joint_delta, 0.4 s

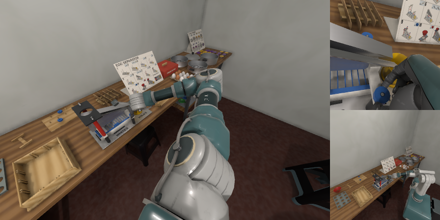R joints 44 88 -63 115 -143 59 -78, 485 -423 104, 21 14 -97, 64 -77 3, 15, tips 15 25 124, 15 66 125, 7 44 74, -9 40 66, -21 39 60. Torso joints 742. Base. Head -65 45. Camera 87 -80 625, 30 -64 -71, -91 -42 0

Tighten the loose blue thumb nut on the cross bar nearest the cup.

R499501499503500500501485t504540483i507461480m500500495r499500495l501500495 B500500500
